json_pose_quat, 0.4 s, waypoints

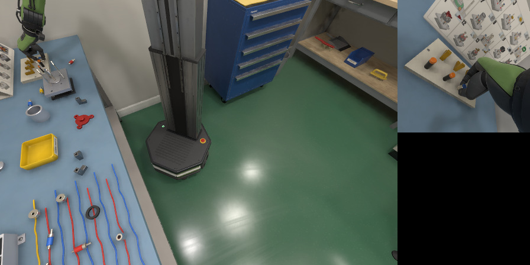R 150 -681 884, -17 -19 -97, 74 -67 0, 0, tips 14 36 124, 18 58 126, 7 44 67, -10 40 59. Base. Camera 581 390 1417, -52 -19 -83, -38 92 2
{"arm": {"position": [0.150, -0.681, 0.884], "rotation": [0.052, 0.907, 0.402, -0.117], "gripper": 0.000, "thumb": [0.014, 0.036, 0.124], "index": [0.018, 0.058, 0.126], "middle": [0.007, 0.044, 0.067], "ring": [-0.010, 0.040, 0.059]}, "base": [0.000, 0.000, 0.000]}

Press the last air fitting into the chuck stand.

{"arm": {"position": [0.166, -0.679, 0.922], "rotation": [0.059, 0.923, 0.359, -0.126], "thumb": [0.018, 0.053, 0.118], "index": [0.019, 0.040, 0.119], "middle": [0.007, 0.044, 0.064], "ring": [-0.010, 0.041, 0.057]}}
